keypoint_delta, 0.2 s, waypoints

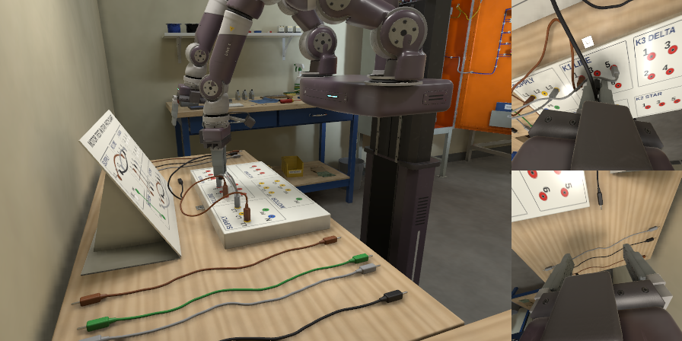R -231 197 1153, -21 98 7, -91 -17 -37, 94. L -106 287 889, 1 100 -1, 19 0 98, 12. Base. Camera 1210, -1 31 95, 100 3 0

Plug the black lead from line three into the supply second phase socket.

R449526523534492495522515496 L501499500497501489501501512 B500500500
